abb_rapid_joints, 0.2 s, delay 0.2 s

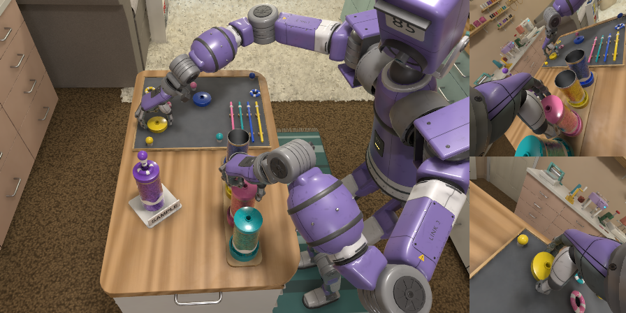R joints 104 51 -95 77 61 -49 46, 642 -309 27, -1 0 -100, 99 -11 -1, 63, tips 15 6 124, 24 83 125, 6 85 125, -10 40 66. L joints 88 47 -53 121 73 -78 16, 456 80 155, 0 0 -100, -64 77 0, 66, tips 15 -4 124, 25 -85 125, 7 -86 125, -10 -43 57. Torso joints 455. Base. Camera 622 542 849, -18 -62 -76, -97 23 5
T_ROB_R: MoveAbsJ [104.4,50.7,-94.6,77.2,61.2,-48.8,45.6], vmax, fine, tool0;
T_ROB_R: g_MoveTo 63.1;
T_ROB_R: Set_thumb [14.8,6.2,124.2];
T_ROB_R: Set_index [23.6,83.3,125.1];
T_ROB_R: Set_middle [6.3,85.5,125.0];
T_ROB_R: Set_ring [-10.0,40.3,66.0];
T_ROB_L: MoveAbsJ [87.5,46.6,-53.0,121.2,73.2,-78.2,16.0], vmax, fine, tool0;
T_ROB_L: g_MoveTo 66.4;
T_ROB_L: Set_thumb [15.1,-4.1,124.2];
T_ROB_L: Set_index [24.6,-85.0,125.3];
T_ROB_L: Set_middle [6.7,-86.0,125.2];
T_ROB_L: Set_ring [-10.2,-42.8,57.0];
Set_torso [455.3];
Set_base [0.0,0.0,0.0];

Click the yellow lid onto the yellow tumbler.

T_ROB_R: MoveAbsJ [104.4,50.7,-94.6,77.5,61.1,-48.9,45.9], vmax, fine, tool0;
T_ROB_R: g_MoveTo 45.9;
T_ROB_R: Set_thumb [15.7,7.1,124.3];
T_ROB_R: Set_index [23.8,83.0,125.2];
T_ROB_R: Set_middle [6.3,81.6,124.9];
T_ROB_R: Set_ring [-10.0,40.3,65.9];
T_ROB_L: MoveAbsJ [90.0,49.2,-49.1,122.5,78.1,-80.3,16.7], vmax, fine, tool0;
T_ROB_L: g_MoveTo 85.5;
T_ROB_L: Set_thumb [15.1,3.6,124.3];
T_ROB_L: Set_index [23.6,-97.0,125.3];
T_ROB_L: Set_middle [6.8,-96.8,125.3];
T_ROB_L: Set_ring [-10.2,-40.3,65.9];
Set_base [0.0,-0.2,0.0];
